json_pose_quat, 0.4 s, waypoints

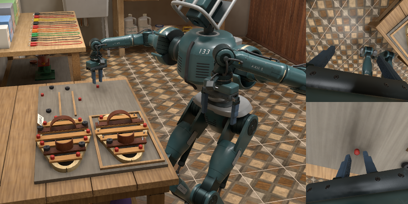R 153 -663 57, 0 -1 -100, 100 -1 0, 32. L 380 342 274, 0 0 -100, 0 -100 0, 110. Base. Camera 1371 1055 855, -63 -66 -41, -72 69 0
{"right": {"position": [0.153, -0.663, 0.057], "rotation": [0.003, 0.710, 0.704, -0.003], "gripper": 0.032}, "left": {"position": [0.380, 0.342, 0.274], "rotation": [0.001, 1.000, 0.000, 0.002], "gripper": 0.110}, "base": [0.000, 0.000, 0.000]}

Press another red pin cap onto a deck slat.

{"right": {"position": [0.153, -0.663, 0.030]}, "left": {"rotation": [0.000, 1.000, 0.000, 0.000]}}
